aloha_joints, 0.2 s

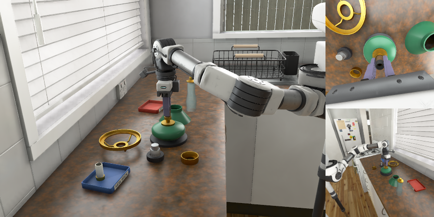R joints -51 104 77 98 74 101 130, 738 -4 111, 0 0 -100, -1 -100 0, 21. Torso joints 581. Base. Camera 573 1006 513, 16 -92 -36, -99 -16 -4
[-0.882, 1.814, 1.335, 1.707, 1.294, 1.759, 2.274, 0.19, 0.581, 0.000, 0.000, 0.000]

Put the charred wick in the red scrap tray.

[-0.866, 1.869, 1.284, 1.647, 1.244, 1.816, 2.290, 0.08, 0.581, 0.000, 0.000, 0.000]
